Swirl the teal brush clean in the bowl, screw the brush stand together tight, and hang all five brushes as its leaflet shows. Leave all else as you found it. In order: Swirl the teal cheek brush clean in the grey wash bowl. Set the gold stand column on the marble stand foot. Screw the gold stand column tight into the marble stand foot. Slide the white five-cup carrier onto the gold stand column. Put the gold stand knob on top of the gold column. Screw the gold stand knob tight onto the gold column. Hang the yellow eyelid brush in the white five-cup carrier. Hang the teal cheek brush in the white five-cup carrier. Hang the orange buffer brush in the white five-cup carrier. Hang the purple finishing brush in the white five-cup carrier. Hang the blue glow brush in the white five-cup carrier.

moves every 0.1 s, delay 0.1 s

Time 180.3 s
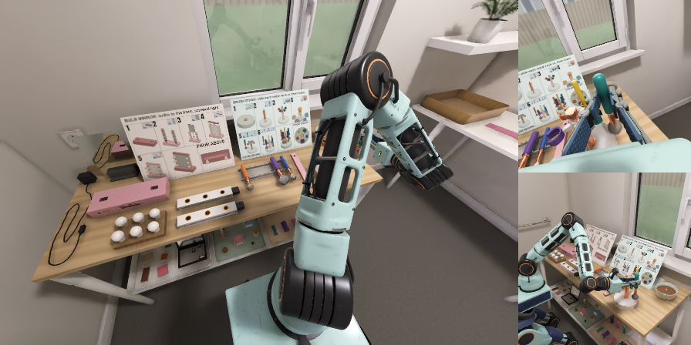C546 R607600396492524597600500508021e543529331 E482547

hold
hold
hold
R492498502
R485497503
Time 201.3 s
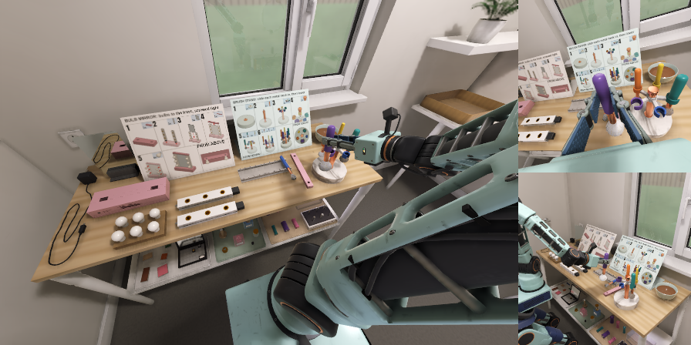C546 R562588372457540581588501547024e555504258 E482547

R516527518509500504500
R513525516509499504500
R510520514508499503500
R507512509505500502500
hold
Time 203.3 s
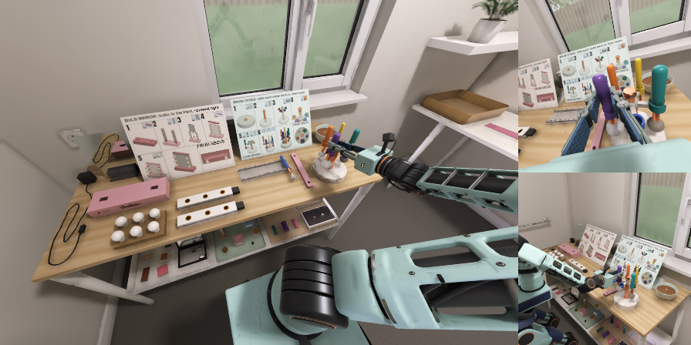C546 R574604387453523585588500548024e594532260 E482547

R501505499e502502501
hold
hold
hold
R501501500500501500511
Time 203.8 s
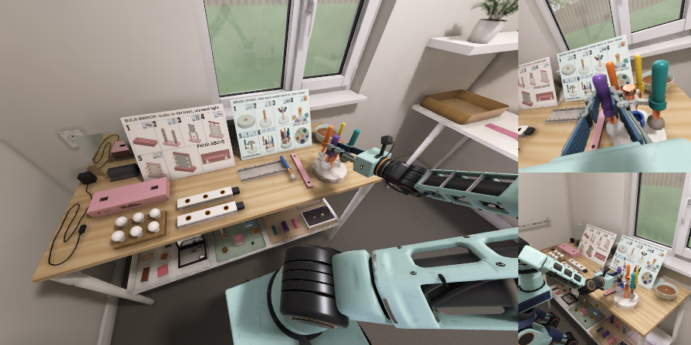C546 R574605387453523585588500548024e594533261 E482547

hold
hold
hold
hold
hold
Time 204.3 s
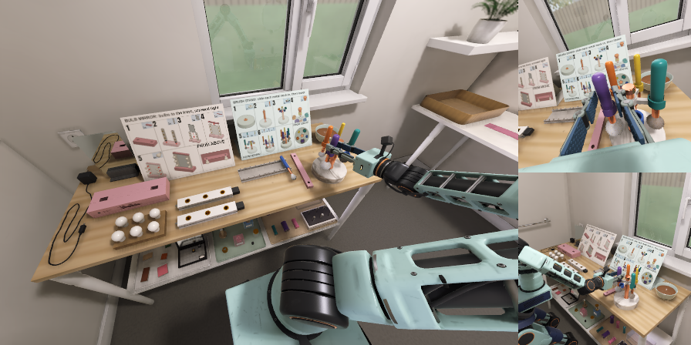C546 R575606387454523586588500548035e594534260 E482547

R503493493
R507485485
R511474480
R509467479499499499494
R494468484493500497500e451456500
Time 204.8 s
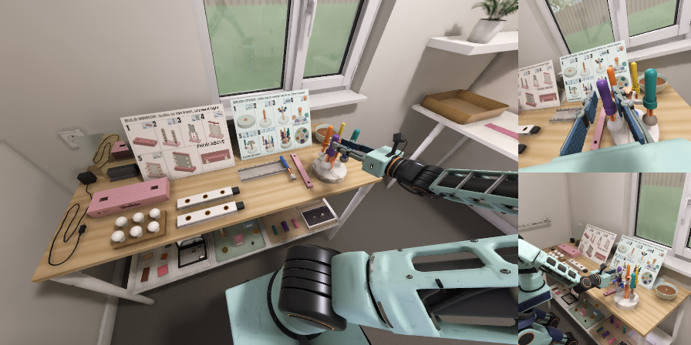C546 R578597380454524586588500547035e589528256 E482547

R476473491486501494500
R463478497483501493500
R460484499483501493500
R460491502484501493500
R460498504484501493500
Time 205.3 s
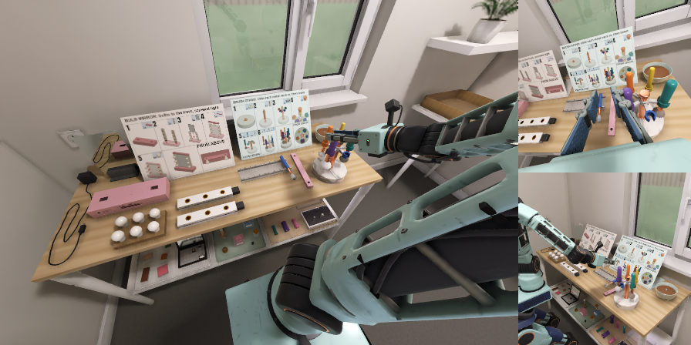C546 R564585376460551576589502545029e551503263 E482547

R459503506483502493500e415494537
R460507509483502493500e431503528
R462511512484501493500e452507519
R466518514484501493500e473506514
R470521517483501493500
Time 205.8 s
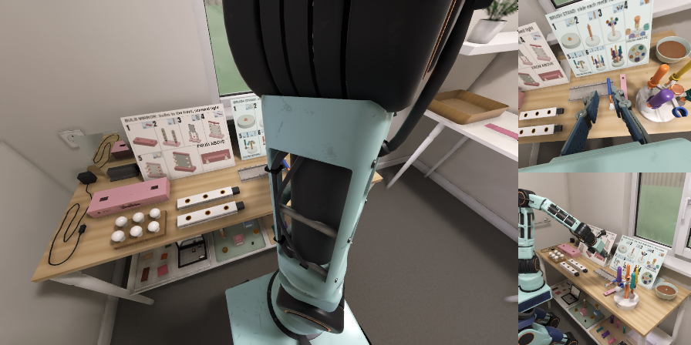C546 R540591382473580554591503540029e508501281 E482547

R475523519484502493500
R480527521484502493500
R482531522483502493500
R488533524483502493500
R492533524483502492500
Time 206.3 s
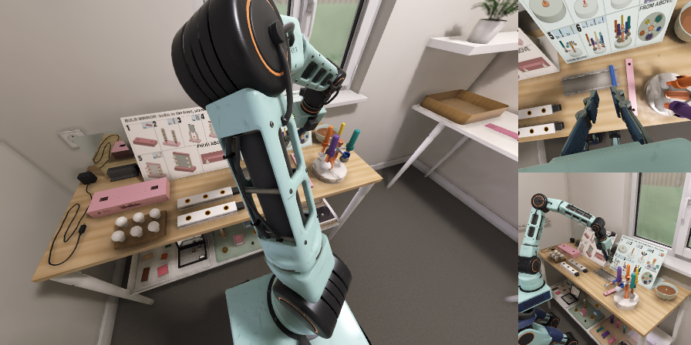C546 R530604392485595529593503536029e493510300 E482547

R497533524484502493500
R500534524484502493500
R503534524484502493500
R504533523484501493500
R505525518487501494500
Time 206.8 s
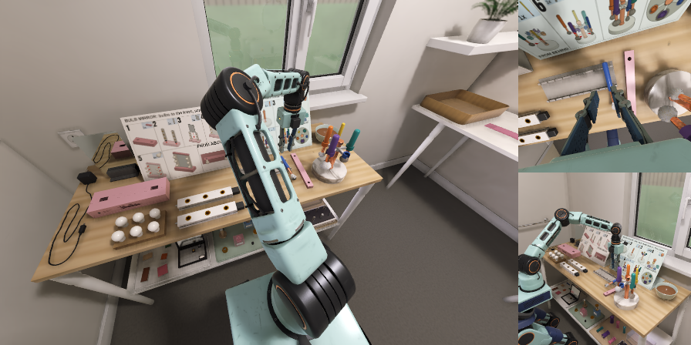C546 R530624406501600493595501532029e488540334 E482547

R505517512490501495500
R502508506
R501503502499500500500
R500499500
R500499500501500500500
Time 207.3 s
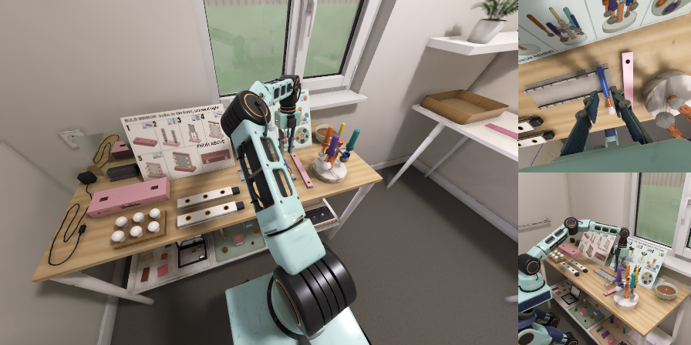C546 R532629409505598483595500531029e492549342 E482547

hold
R500500500
hold
hold
R500517498e495509502
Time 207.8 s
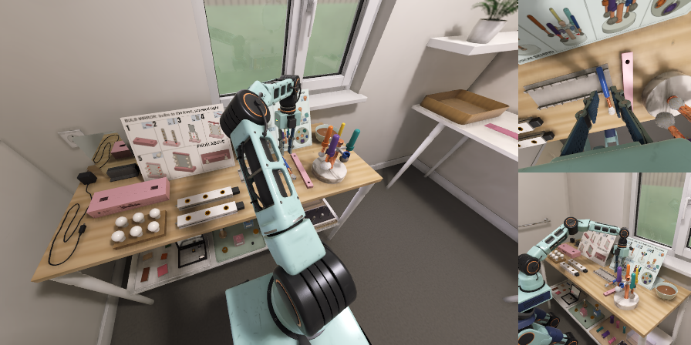C546 R532629409505599484595500531029e491549341 E482547

R500533497
R500537498
R500531498
R500522499
R500512500
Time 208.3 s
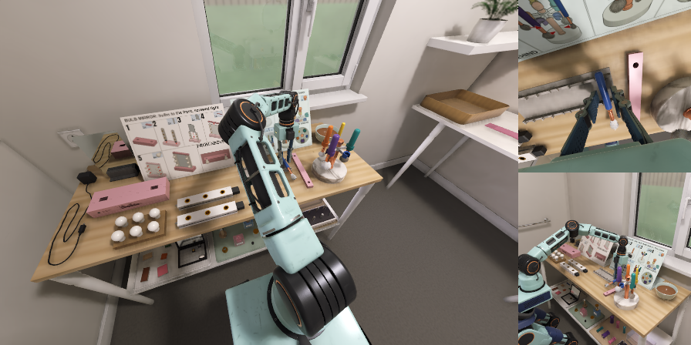C546 R532645408505599484595500531029e489555343 E482547

R501504500
hold
hold
R500500500500500500471
hold
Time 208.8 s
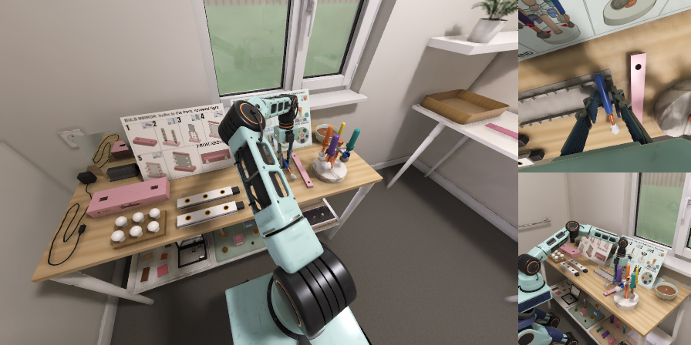C546 R532646408505599484595500531029e489556343 E482547

hold
hold
hold
hold
hold
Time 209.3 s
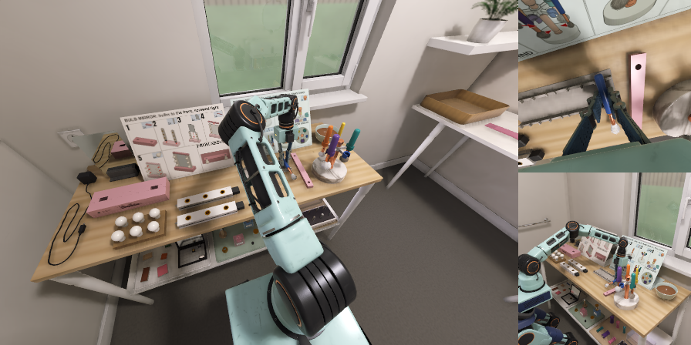C546 R532646408505599484595500531015e489556343 E482547

hold
R500488500
R500475498501500500500
R503466492507500503500
R506464484513500505500e490455470
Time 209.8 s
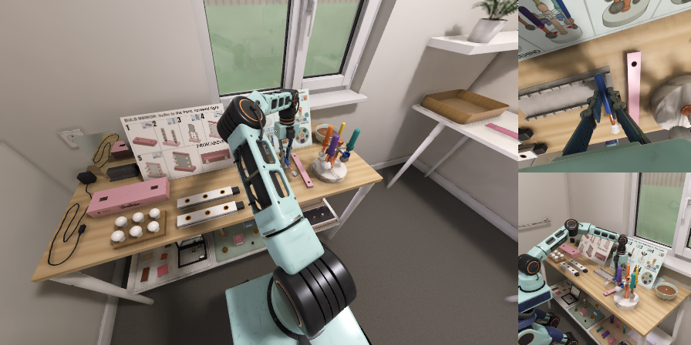C546 R532637407504599489595500531015e488548339 E482547

R509462478516500506500e492449462
R510464475516499506500e500449458
R513468474516499506500e508452457
R515470473516499506500
R517471472516499506500
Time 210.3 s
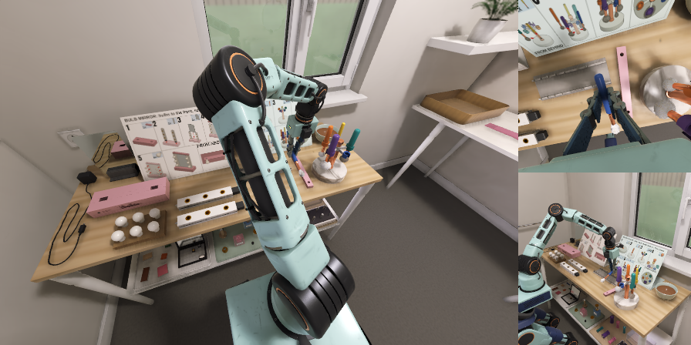C546 R538618393492597521595501533015e490521316 E482547

R518473471515500506500
R520475470515500506500
R521477470516499506500
R523480471515499506500e546474447
R522483474514499505500e541483455
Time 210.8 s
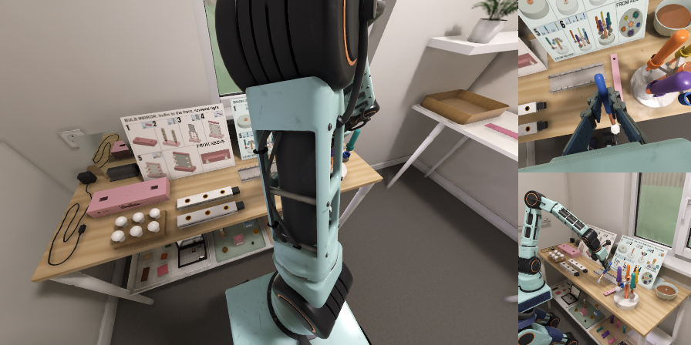C546 R549605378481585549594501534015e511501288 E482547

R524485474514499505500e528490467
R527485472515499506500e520496480
R531486474516499506500
R535488476516500506500
R538491482516500507500
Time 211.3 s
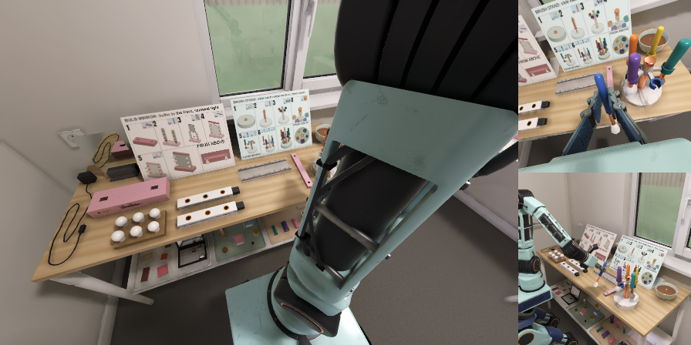C546 R565598364472564571594501535015e529498272 E482547

R539494489516499506500e580515448
R540498498516499505500e579526455
R538503510516500505500e579537464
R536506520516500506500e576546475
R532508528516500506500e570553486
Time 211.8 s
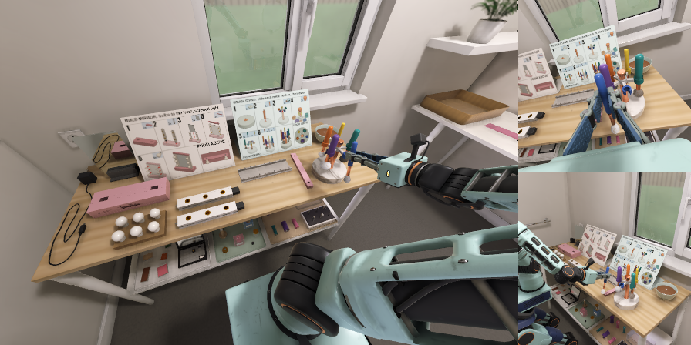C546 R585598365464535586592501538015e573515250 E482547

R523508529514501505500e556550495
R515506523512501504500e539540498
R508502513508501503500
hold
R500498501
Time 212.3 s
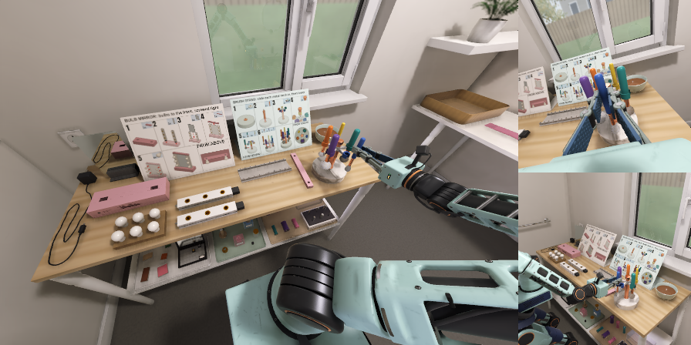C546 R592600375462517591592500538015e592533248 E482547

hold
hold
R500500500
hold
hold
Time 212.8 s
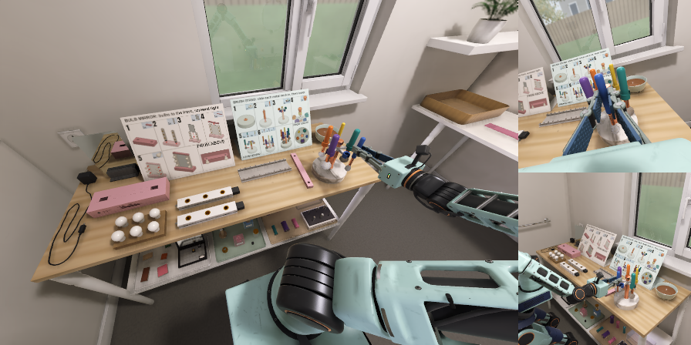C546 R592600375463517591593500538015e592533248 E482547

R497497508
R494494516
R494496516
R496499511
R497500508
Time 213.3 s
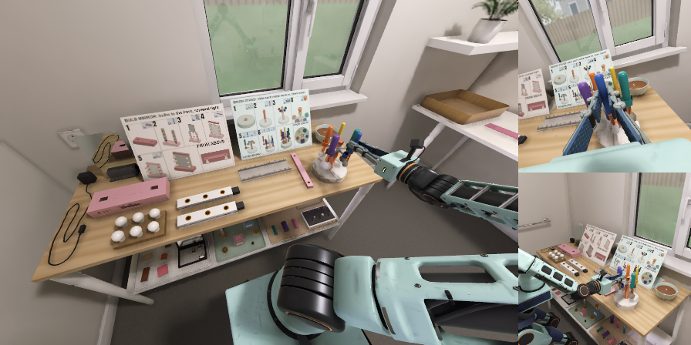C546 R590599381462517591592500538015e593534251 E482547

R497501507
R498504504
R500507501
R500510500
R500512500
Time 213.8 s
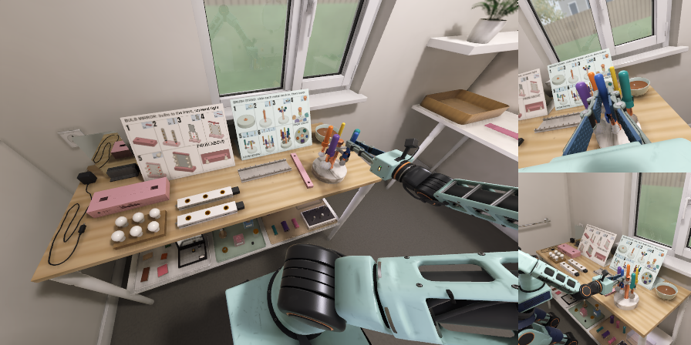C546 R590601383463517591593500538015e595536252 E482547

R500511500
R500508500
R500505500
hold
hold
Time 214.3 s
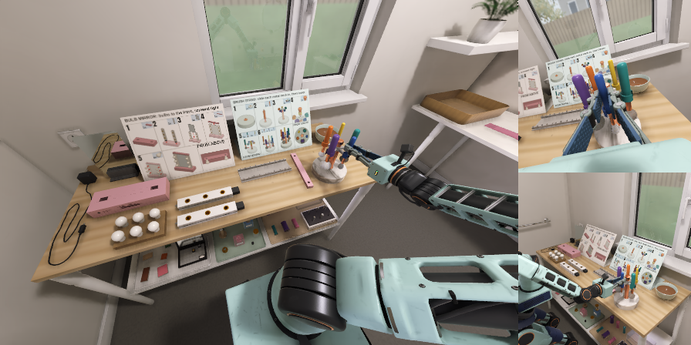C546 R590605383463517591593500538015e598539253 E482547

hold
R500499500501500500511
hold
R500500500500500500500
hold
